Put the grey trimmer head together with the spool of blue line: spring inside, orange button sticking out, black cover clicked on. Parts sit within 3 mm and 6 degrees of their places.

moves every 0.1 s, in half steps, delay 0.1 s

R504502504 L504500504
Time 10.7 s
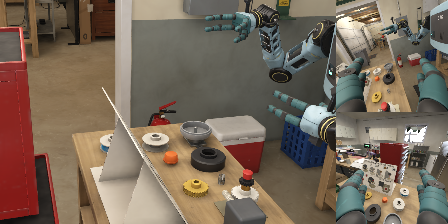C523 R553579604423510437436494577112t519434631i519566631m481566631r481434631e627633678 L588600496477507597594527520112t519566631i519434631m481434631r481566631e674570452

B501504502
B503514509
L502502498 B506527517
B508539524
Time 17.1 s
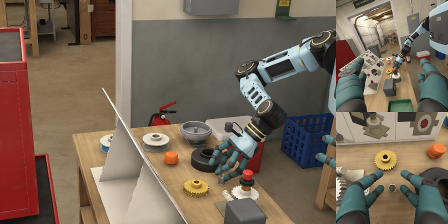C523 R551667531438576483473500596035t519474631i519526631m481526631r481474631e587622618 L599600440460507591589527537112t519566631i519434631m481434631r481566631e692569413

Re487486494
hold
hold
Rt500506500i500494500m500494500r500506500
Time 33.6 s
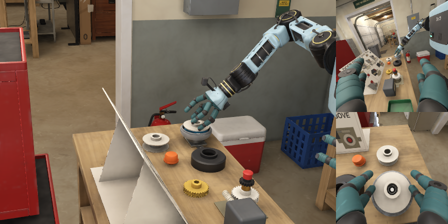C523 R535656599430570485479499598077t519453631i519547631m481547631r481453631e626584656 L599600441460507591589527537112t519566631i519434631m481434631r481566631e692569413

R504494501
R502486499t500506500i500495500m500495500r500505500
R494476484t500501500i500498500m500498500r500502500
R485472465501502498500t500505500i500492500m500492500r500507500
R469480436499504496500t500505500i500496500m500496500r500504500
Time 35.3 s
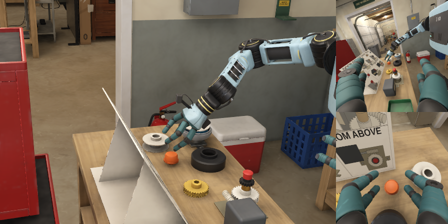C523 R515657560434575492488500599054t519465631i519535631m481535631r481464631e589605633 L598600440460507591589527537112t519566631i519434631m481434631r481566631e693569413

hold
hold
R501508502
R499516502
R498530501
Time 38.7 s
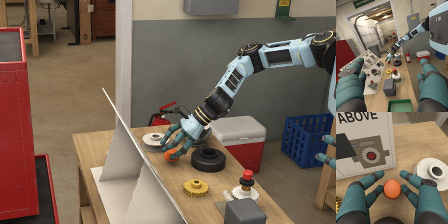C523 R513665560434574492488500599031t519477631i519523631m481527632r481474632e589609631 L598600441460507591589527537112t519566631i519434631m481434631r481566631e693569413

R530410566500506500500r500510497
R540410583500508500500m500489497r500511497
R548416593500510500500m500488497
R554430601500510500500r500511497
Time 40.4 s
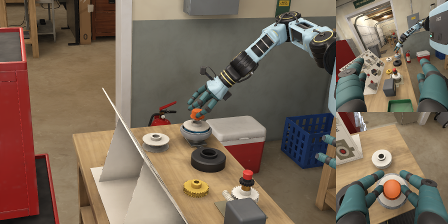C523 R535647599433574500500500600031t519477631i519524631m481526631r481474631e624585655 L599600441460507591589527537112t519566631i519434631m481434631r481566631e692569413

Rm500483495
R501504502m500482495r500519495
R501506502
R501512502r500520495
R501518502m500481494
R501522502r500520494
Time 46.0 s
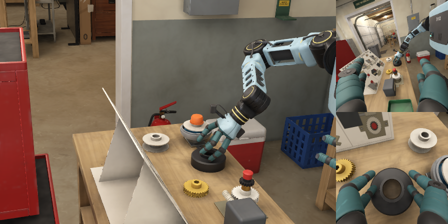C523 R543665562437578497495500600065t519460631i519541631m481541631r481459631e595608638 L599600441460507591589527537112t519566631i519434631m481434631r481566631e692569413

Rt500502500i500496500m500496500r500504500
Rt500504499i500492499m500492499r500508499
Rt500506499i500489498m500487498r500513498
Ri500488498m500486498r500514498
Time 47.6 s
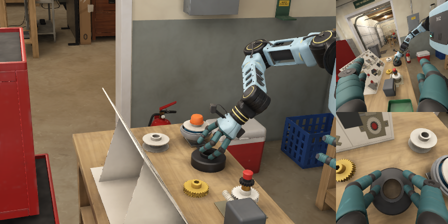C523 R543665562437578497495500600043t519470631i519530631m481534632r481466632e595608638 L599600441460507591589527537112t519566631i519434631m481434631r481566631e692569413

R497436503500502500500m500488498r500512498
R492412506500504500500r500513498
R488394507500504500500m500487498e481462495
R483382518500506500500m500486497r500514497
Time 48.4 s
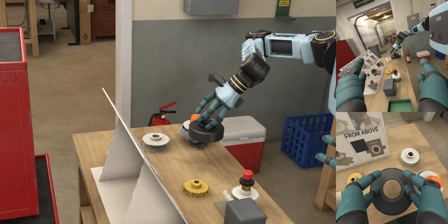C523 R539640565437578499498500600043t519470631i519530631m481533631r481467631e595597641 L599600441460507591589527537112t519566631i519434631m481434631r481566631e692569413

R481472619500508500500m500483497
R486494629500508500500m500483496r500517496
R492508630500508500500m500482496r500518496
R496518615501508502500
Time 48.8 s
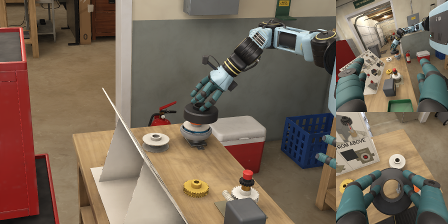C523 R535632582437577502503500600043t519470631i519530631m481533631r481467631e608591650 L599600441460507591589527537112t519566631i519434631m481434631r481566631e692569413

R499526595m500481496r500519496
R501526565
R504524538500504500500m500480496r500520496
R503516519m500480495r500520495
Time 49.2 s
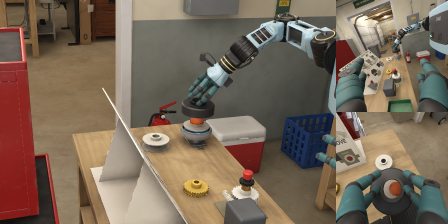C523 R534635597436577504506500600043t519470631i519530631m481533631r481467631e621585655 L599600441460507591589527537112t519566631i519434631m481434631r481566631e692569413

R504510509m500479495r500521495
hold
Rm500478495r500522495
Rr500523494
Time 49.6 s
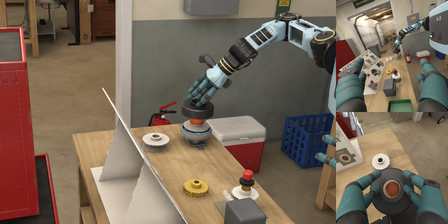C523 R534637600437577505507500600043t519470631i519530631m481533631r481467631e623585655 L599600441460507591589527537112t519566631i519434631m481434631r481566631e692569413

Rm500477494
Rr500524494
R504502501m500476494
R504506501
R504512501m500475494r500525493
R504520501
R504526501m500474493r500526493
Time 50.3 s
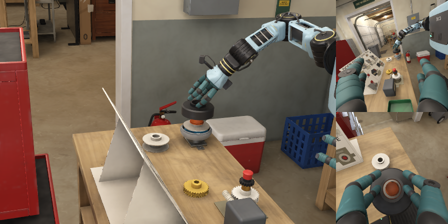C523 R534637600436577505507500600043t519470631i519530631m481533631r481467631e623585655 L599600441460507591589527537112t519566631i519434631m481434631r481566631e692569413

R504532501
R504536501m500473493r500527492
R504538501
R504538501m500472492r500528492
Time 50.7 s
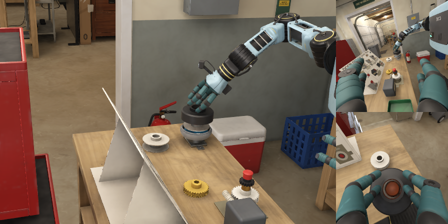C523 R534643599436577505507500600043t519470631i519530631m481533631r481467631e622585655 L599600441460507591589527537112t519566631i519434631m481434631r481566631e692569413

R503540503
R503538503m500471492
R503534503r500529491
R504526501
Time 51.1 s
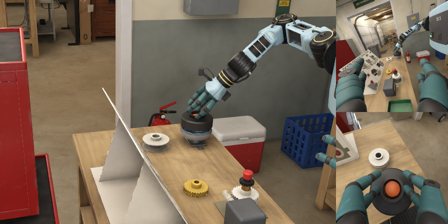C523 R534648599436577505507500600043t519470631i519530631m481533631r481467631e621587654 L599600441460507591589527537112t519566631i519434631m481434631r481566631e692569413

R504520501m500470491r500530491
hold
Rm500469491r500531491
hold
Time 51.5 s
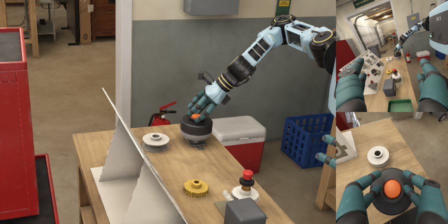C523 R534651599437577505507500600043t519470631i519530631m481533631r481467631e620587654 L599600441460507591589527537112t519566631i519434631m481434631r481566631e692569413

Rm500468490r500531490
Rr500532490
hold
Rm500467490
R502504501m500467489r500533489
Rm500466489
R504508501r500534489
R503510503
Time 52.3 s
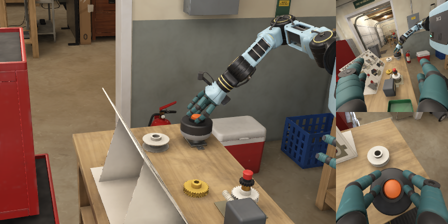C523 R534652599437577505507500600043t519470631i519530631m481532631r481467631e619588654 L599600441460507591589527537112t519566631i519434631m481434631r481566631e692569413

R503514503m500465488r500535488
R503520503
R503522503
R503526503m500464488r500536488
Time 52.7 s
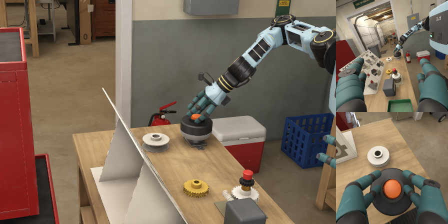C523 R534652599436577505507500600043t519470631i519530631m481533631r481468631e619588654 L599600440460507591589527537112t519566631i519434631m481434631r481566631e692569413

hold
R503526503m500463487r500536487
R503524503m500462487
R503520503r500537487
R503514503m500461486
R503508503
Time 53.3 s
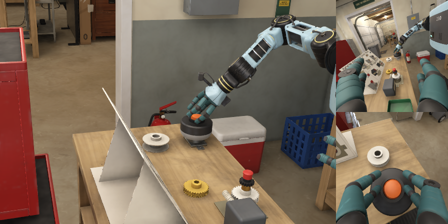C523 R534652599436576505507500600043t519470631i519530631m481533631r481468631e619588654 L599600440460507591589527537112t519566631i519434631m481434631r481566631e692569413

R503502503m500460486
R503500503m500460485r500538487
R503498503
Rm500459485r500539486
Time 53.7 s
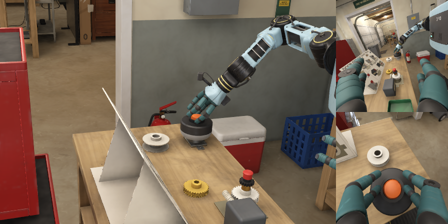C523 R534652599437577505507500600043t519470631i519530631m481533631r481468631e619588654 L598600441460507591589527537112t519566631i519434631m481434631r481566631e692569413

hold
R504498501m500459484
Rr500540485
hold
hold
Rr500541484
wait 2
R504500501
R504498501
hold
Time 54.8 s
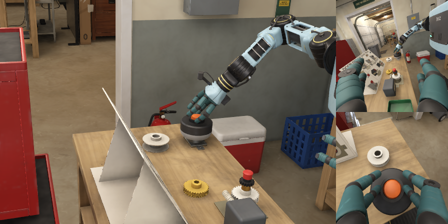C523 R534651599436577505507500600043t519470631i519530631m481532631r481468631e620587654 L599600441460507591589527537112t519566631i519434631m481434631r481566631e692569413

hold
R503504503m500472488r500528488
Rm500472489r500528489
Rm500473489r500527489
Rm500474490r500526490
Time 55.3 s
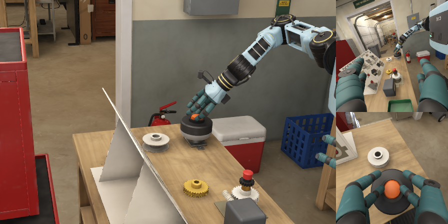C523 R534650599436577505508500600043t519470631i519530631m481524630r481476631e620587654 L599600441460507591589527537112t519566631i519434631m481434631r481566631e692569413

Rm500475490r500525490
Rm500476491r500524491
Rm500477492r500523491
Rt500496500i500504500m500482493r500519493
Rt500484500i500516500m500495499r500505498
Rt500479500i500521500m500505501r500496501
R506504502m500510502r500491501
Rm500515502r500486502
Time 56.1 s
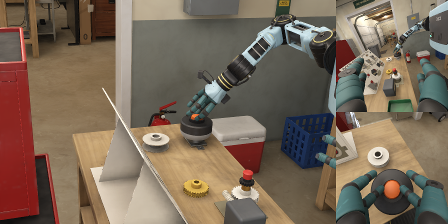C523 R534650599436577505507500600068t519457632i519541632m481525630r481475630e620587654 L599600441460507591589527537112t519566631i519434631m481434631r481566631e692569413

Rm500519501r500481501
Rm500521500r500480500
Rm500516499r500485499
Rm500509499
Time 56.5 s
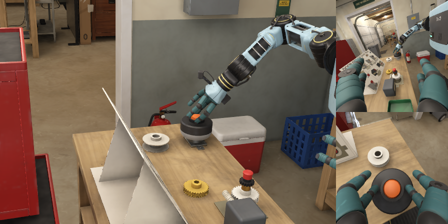C523 R534651599437577505507500600086t519449631i519551631m481542632r481458632e620587654 L599600441460507591589527537112t519566631i519434631m481434631r481566631e692569413

hold
hold
R501496502
R501490502
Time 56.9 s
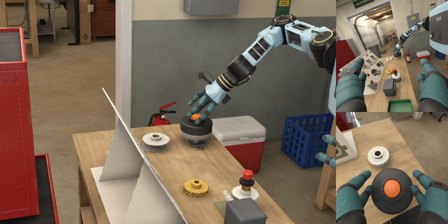C523 R534651599437577505507500600086t519449631i519551631m481551631r481450631e620587654 L599600441460507591589527537112t519566631i519434631m481434631r481566631e692569413

R503476503
R505464505
R505452520
R509444537
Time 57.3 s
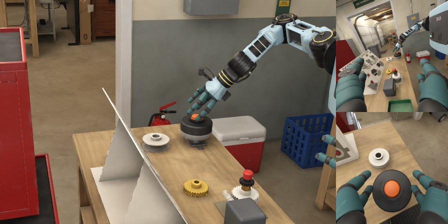C523 R534647600437577505507500600086t519449631i519551631m481551631r481449631e621586654 L599600441460507591589527537112t519566631i519434631m481434631r481566631e692569413

R510442563e541480509
R513442584e558480509
R515446593e561482506
R515450593e555480502
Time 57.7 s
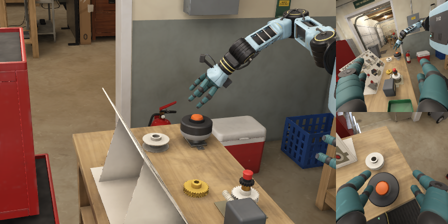C523 R535638609437577505507500600086t519449631i519551631m481551631r481449631e629582656 L599600441460507591589527537112t519566631i519434631m481434631r481566631e692569413

R512462578e535484499
R509472558e515490498
R507484535e496498499
Re487508503
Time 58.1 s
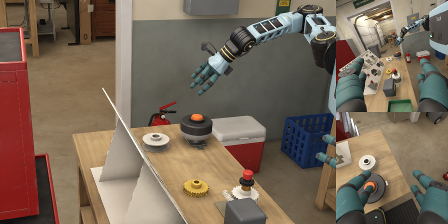C523 R537631620436577505507500600086t519449631i519551631m481551631r481449631e641578656 L599600441460507591589527537112t519566631i519434631m481434631r481566631e692569413

hold
hold
hold
hold
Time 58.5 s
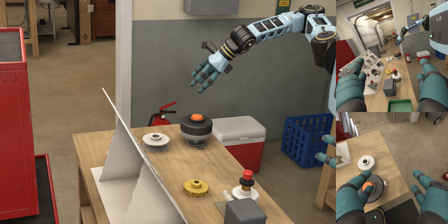C523 R537631622436577505507500600086t519449631i519551631m481551631r481449631e643577656 L599600441460507591589527537112t519566631i519434631m481434631r481566631e692569413

hold
hold
hold
hold
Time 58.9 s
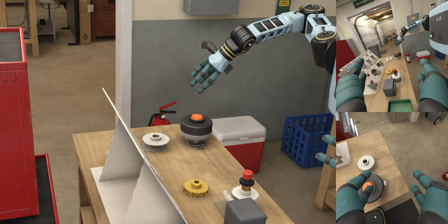C523 R537631622436577505507500600086t519449631i519551631m481551631r481449631e643577656 L599600441460507591589527537112t519566631i519434631m481434631r481566631e692569413

hold
hold
hold
hold
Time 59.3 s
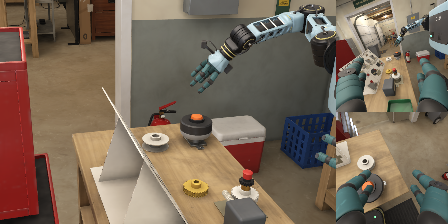C523 R537631622436577505507500600086t519449631i519551631m481551631r481449631e643577656 L599600441460507591589527537112t519566631i519434631m481434631r481566631e692569413

done
